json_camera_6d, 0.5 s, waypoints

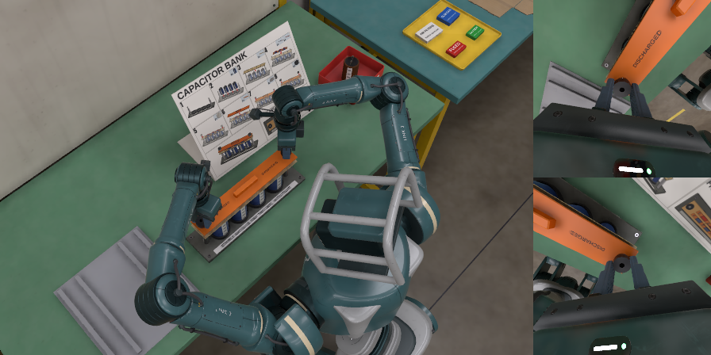R 55 -77 1514, 2 53 85, 3 -85 53, 28. L -168 110 1406, 0 53 84, 90 37 -24, 29. Base. Camera 1394, -1 -52 -85
{"right": {"position": [0.055, -0.077, 1.514], "rotation": [-0.999, -0.014, 0.035, 0.030, -0.850, 0.526], "gripper": 0.028}, "left": {"position": [-0.168, 0.110, 1.406], "rotation": [0.438, -0.760, 0.480, 0.899, 0.368, -0.236], "gripper": 0.029}, "base": [0.000, 0.000, 0.000]}

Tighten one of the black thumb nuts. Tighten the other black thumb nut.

{"right": {"position": [0.055, -0.077, 1.515], "rotation": [-0.697, -0.602, 0.390, 0.717, -0.602, 0.351], "gripper": 0.000}, "left": {"position": [-0.168, 0.110, 1.406], "rotation": [0.940, -0.291, 0.178, 0.341, 0.793, -0.505], "gripper": 0.000}, "base": [0.000, 0.000, 0.000]}
